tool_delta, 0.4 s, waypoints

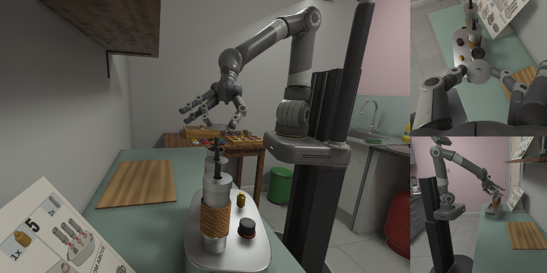R 55 99 612, -16 75 -65, -97 -1 23, 51, tips 0 -38 176, 30 125 156, 0 36 176, -30 125 156. Base. Camera 419, 1 24 97, 100 -4 0

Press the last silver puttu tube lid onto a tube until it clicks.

R517500517500504500485t500504499i500500500m500493500r500501499
